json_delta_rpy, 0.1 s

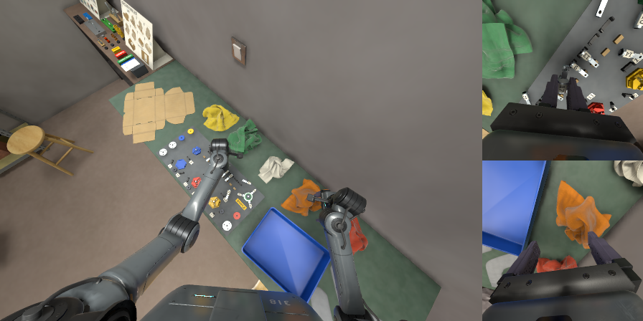R 300 -330 204, 0 0 -100, 100 0 0, 94. L 519 114 94, 1 0 -100, -97 25 -1, 21. Base. Camera 216 4 928, 36 2 -93, 7 -100 0

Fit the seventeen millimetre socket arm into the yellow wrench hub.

{"left": {"position": {"x": -12.1, "y": 1.4, "z": 1.6}, "rotation": {"roll": 0.0, "pitch": 0.1, "yaw": -11.5}, "grip": 0.00}}
